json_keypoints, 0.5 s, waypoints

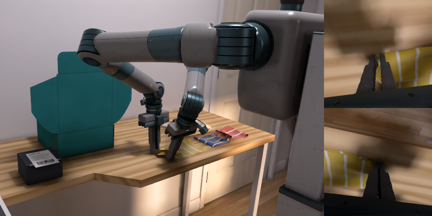R 409 103 19, 36 0 -93, -2 100 -1, 3. L 494 115 14, -7 -3 -100, 0 -100 3, 11. Base. Camera -420 916 547, 71 -65 -27, -66 -75 6
{"right": {"points": [365.8, 102.7, 131.3, 408.9, 91.3, 19.3, 408.4, 113.9, 19.1]}, "left": {"points": [502.9, 118.7, 133.3, 494.0, 99.2, 14.2, 494.0, 130.5, 13.1]}, "base": [0.0, 0.0, 0.000]}

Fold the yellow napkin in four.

{"right": {"points": [365.9, 102.8, 131.2, 409.0, 90.6, 19.2, 408.5, 114.9, 19.0]}, "left": {"points": [501.9, 114.0, 129.3, 492.6, 96.4, 10.1, 492.9, 124.4, 9.3]}, "base": [0.1, 0.6, 0.000]}
